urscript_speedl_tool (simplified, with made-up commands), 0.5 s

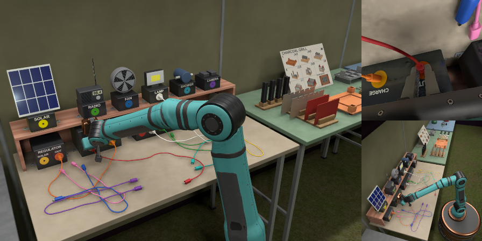R -406 769 1277, -38 68 63, -86 0 -51, 12. Base. Camera 819, 0 45 89, 100 1 0

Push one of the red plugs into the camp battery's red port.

speedl(in_tool([-0.005, 0.000, 0.006, 0.00, -0.01, 0.00]), a=5)
rq_move(254)
set_base([-0.002, -0.001, 0.002])
